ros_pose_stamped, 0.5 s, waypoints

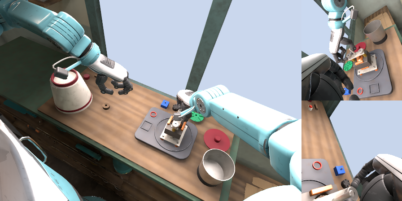R 554 -109 138, 2 0 -100, 66 75 1, 10, tips 18 29 107, 18 64 109, 6 45 63. L 405 64 235, 0 0 -100, -67 75 0, 4, tips 17 -33 106, 18 -61 108, 6 -43 74. Base. Camera 165 -236 657, 53 37 -76, 63 -78 7
right_pose: {position: {x: 0.5544, y: -0.1087, z: 0.1381}, orientation: {x: 0.352, y: 0.936, z: 0.002, w: 0.010}}
right_gripper: {position: 0.0098}
right_thumb: {thumb_x: 0.0181, thumb_y: 0.0294, thumb_z: 0.1069}
right_index: {index_x: 0.0179, index_y: 0.0637, index_z: 0.1086}
right_middle: {middle_x: 0.0062, middle_y: 0.0447, middle_z: 0.0627}
left_pose: {position: {x: 0.4053, y: 0.0637, z: 0.2351}, orientation: {x: 0.356, y: -0.935, z: 0.000, w: 0.001}}
left_gripper: {position: 0.0044}
left_thumb: {thumb_x: 0.0170, thumb_y: -0.0327, thumb_z: 0.1063}
left_index: {index_x: 0.0179, index_y: -0.0612, index_z: 0.1081}
left_middle: {middle_x: 0.0065, middle_y: -0.0431, middle_z: 0.0740}
base: {forward: 0.0000, left: 0.0000, turn_left: 0.000}

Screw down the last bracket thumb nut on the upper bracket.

right_pose: {position: {x: 0.5557, y: -0.1094, z: 0.1495}, orientation: {x: 0.328, y: 0.945, z: 0.006, w: 0.001}}
right_gripper: {position: 0.0159}
right_thumb: {thumb_x: 0.0174, thumb_y: 0.0248, thumb_z: 0.1060}
right_index: {index_x: 0.0174, index_y: 0.0688, index_z: 0.1074}
right_middle: {middle_x: 0.0062, middle_y: 0.0437, middle_z: 0.0687}
left_pose: {position: {x: 0.4055, y: 0.0636, z: 0.2350}, orientation: {x: 0.356, y: -0.935, z: 0.000, w: 0.001}}
left_gripper: {position: 0.0047}
left_thumb: {thumb_x: 0.0171, thumb_y: -0.0327, thumb_z: 0.1063}
left_index: {index_x: 0.0175, index_y: -0.0613, index_z: 0.1082}
left_middle: {middle_x: 0.0064, middle_y: -0.0431, middle_z: 0.0741}
base: {forward: 0.0002, left: -0.0001, turn_left: 0.000}
